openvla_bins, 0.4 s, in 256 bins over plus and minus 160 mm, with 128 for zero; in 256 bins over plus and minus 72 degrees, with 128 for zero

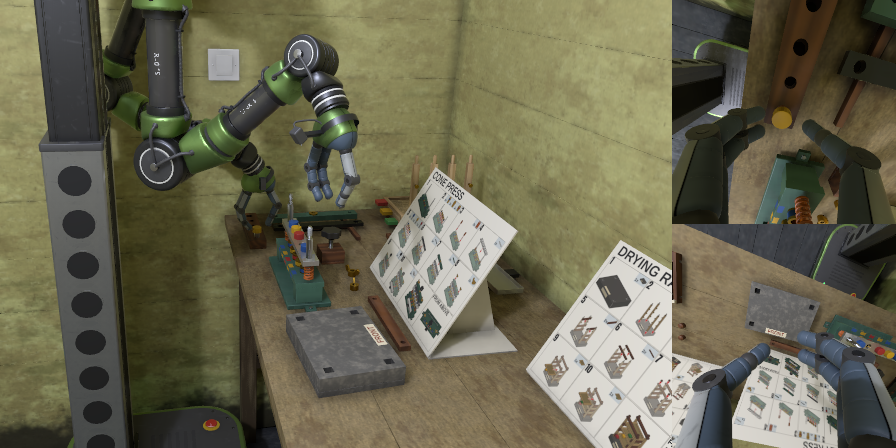R -7 -51 1156, -5 93 36, -64 -30 71, 29, tips 0 -24 146, 12 23 146, -12 23 146. L -207 -6 1753, -5 93 36, 91 -11 40, 40, tips 0 29 146, 12 -29 147, -12 -28 147. Base. Camera 700, 5 -93 -36

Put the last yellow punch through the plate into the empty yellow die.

128 128 128 128 128 128 60 128 128 128 128 128 128 128 128 128 128 130 129 128 128 128 50 128 123 128 128 132 128 128 134 128 128 128 128
